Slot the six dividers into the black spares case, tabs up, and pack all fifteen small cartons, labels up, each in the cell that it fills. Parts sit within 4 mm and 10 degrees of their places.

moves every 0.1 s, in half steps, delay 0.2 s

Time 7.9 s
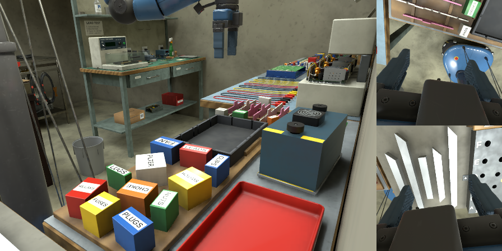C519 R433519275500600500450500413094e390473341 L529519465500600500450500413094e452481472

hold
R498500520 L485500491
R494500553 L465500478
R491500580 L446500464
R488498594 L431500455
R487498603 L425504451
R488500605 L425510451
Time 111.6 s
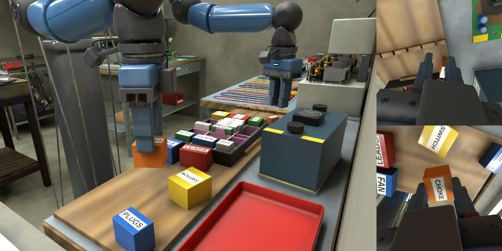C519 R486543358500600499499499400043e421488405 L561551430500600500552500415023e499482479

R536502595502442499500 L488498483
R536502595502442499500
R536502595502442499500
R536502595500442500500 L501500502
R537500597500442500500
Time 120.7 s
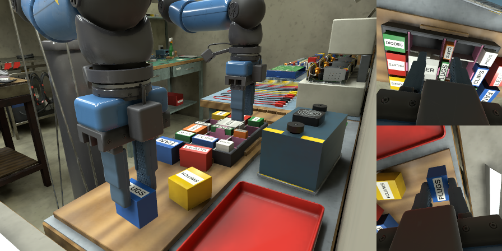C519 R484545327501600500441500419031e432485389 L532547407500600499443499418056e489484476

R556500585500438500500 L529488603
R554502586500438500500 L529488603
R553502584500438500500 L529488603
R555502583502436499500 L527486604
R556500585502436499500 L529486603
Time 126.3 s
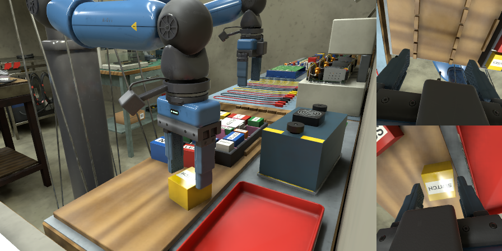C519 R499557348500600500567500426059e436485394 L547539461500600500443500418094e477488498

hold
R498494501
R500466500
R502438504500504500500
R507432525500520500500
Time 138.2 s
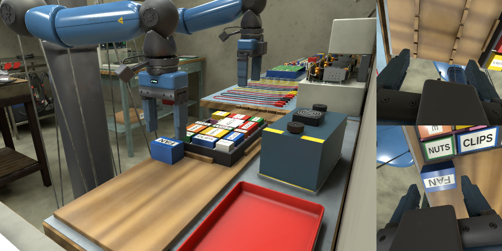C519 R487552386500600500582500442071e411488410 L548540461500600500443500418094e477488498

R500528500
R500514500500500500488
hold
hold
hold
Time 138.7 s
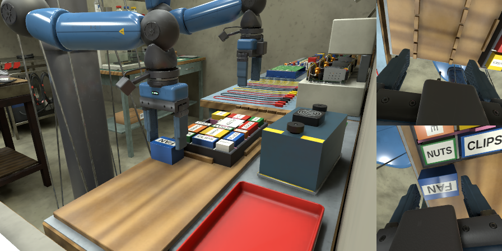C519 R487557385500600500582500442071e412488410 L547539461500600500443500418094e477488498

hold
hold
R500494500
R500466500
R501438502500502500500
R511432515500518500500
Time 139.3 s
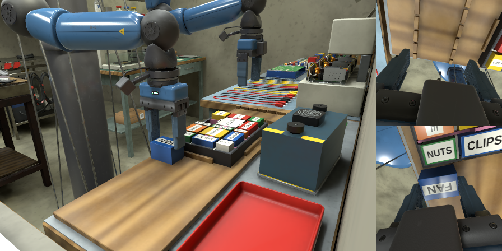C519 R487557385500600500582500442061e412488410 L547539461500600500443500418094e477488498

R521442530500536500500
R533466542500552500500
R540490548500560500500
R541500550501564502500
R541500550500566500500
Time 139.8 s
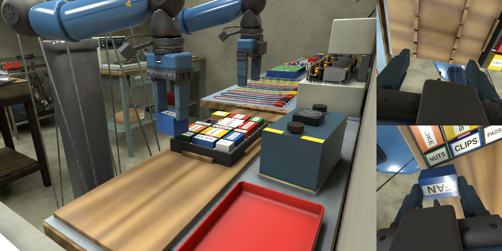C519 R493542393501600500560499420060e415488409 L547539461500600500443500418094e477488498

R539500551500566500500
R539500551502564499500
R539500551502564499500
R539500551502566499500
R540500553500566500500
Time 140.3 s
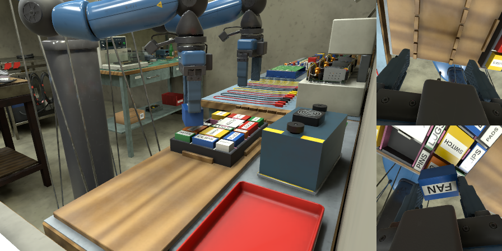C519 R503543405500600500509500400060e423488408 L547539461500600500443500418094e477488498

R539502551500562500500
R533508542500554500500
R524514531502542499500
R512510517501522497500
hold
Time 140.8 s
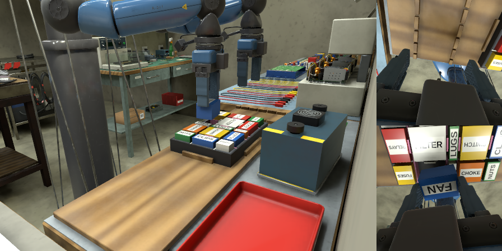C519 R513544419499600499452499412060e434486411 L547539461500600500443500418094e477488498

R500498500500500500500
R500498500
R500500500
R498506501
R498510501
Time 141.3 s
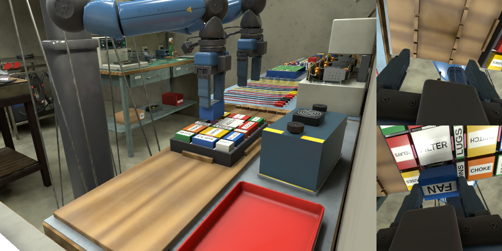C519 R515545421500600500444500417060e436486411 L547539461500600500443500418094e477488498

R500518500
R500524500
R500524500
R500522500
R500522500
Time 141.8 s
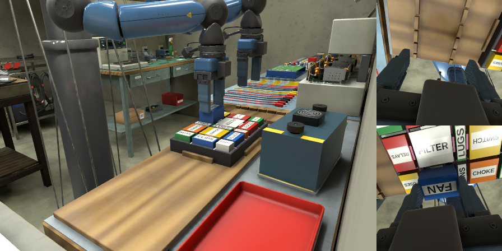C519 R515550421500600500444500417060e436486411 L547539461500600500443500418094e477488498

R500522500
hold
R498502501
R498500501
hold
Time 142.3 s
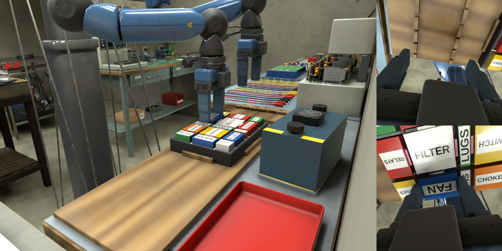C519 R515555421500600500444500417060e436486411 L547539461500600500443500418094e477488498

R500500500500502500508
hold
R500498500500500500500
hold
R499496498
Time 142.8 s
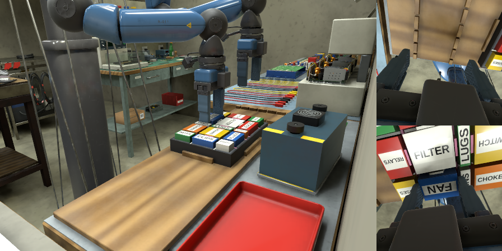C519 R515555421500600500443500418065e436486411 L547539461500600500443500418094e477488498

R493476490
R486454478500500500526
R471458452
R458474427
R451484415
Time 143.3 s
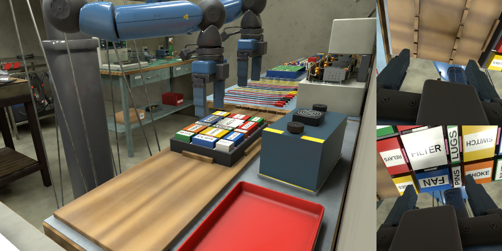C519 R511547415500600500443500418094e431487410 L548540461500600500443500418094e477488498

R449488415
R449488415
R451488415
R451488415
R451488415
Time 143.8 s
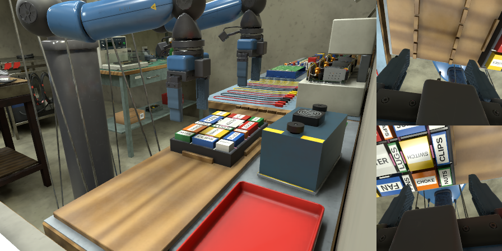C519 R499544394500600500443501418094e421488408 L547539461500600500443500418094e477488498

R450488413
R451488416
R459490428
R468494444
R482496468
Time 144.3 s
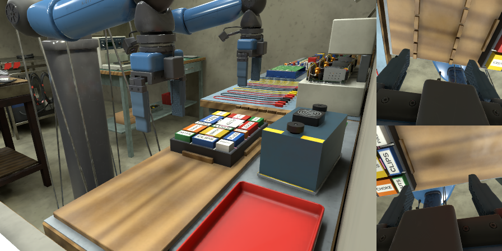C519 R485540370501600500443501418094e415488409 L547539461500600500443500418094e477488498

hold
hold
hold
hold
hold
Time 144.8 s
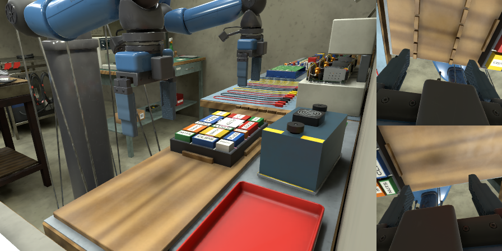C519 R482540366500600500443500418094e415488409 L547539461500600500443500418094e477488498

hold
hold
R500500500
hold
hold
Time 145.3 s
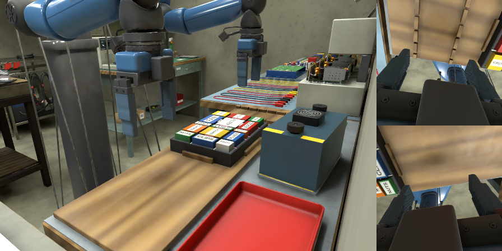C519 R482540366500600500443500418094e415488409 L547539461500600500443500418094e477488498

hold
hold
hold
hold
hold
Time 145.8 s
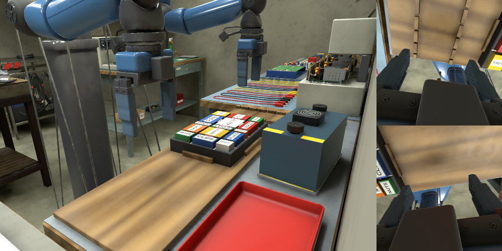C519 R482540366500600500443500418094e415488409 L547539461500600500443500418094e477488498

done
